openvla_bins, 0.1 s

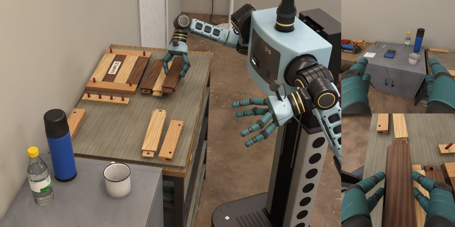R 18 -176 2091, -15 99 -5, -97 -13 19, 48, tips 19 -32 131, 19 32 131, -19 34 131, -19 -35 131. L 195 26 1315, -92 35 17, -7 -57 82, 112, tips 19 66 131, 19 -66 131, -19 -66 131, -19 66 131. Base. Camera 1222, -1 -80 -60

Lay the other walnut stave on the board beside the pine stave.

135 128 139 128 128 128 111 128 128 128 128 128 128 128 127 128 128 128 128 128 128 128 128 128 128 255 128 128 128 128 128 128 128 128 128 128 128 128 128 128 128
